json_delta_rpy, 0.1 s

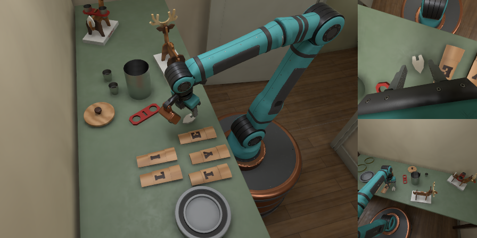R 386 1 66, -23 -12 -97, -47 89 0, 56. Camera 628 664 894, -18 -60 -78, -96 29 0

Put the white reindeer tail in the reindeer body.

{"arm": {"position": {"x": -0.7, "y": -0.9, "z": -9.1}, "rotation": {"roll": 0.0, "pitch": 0.0, "yaw": -0.3}}}
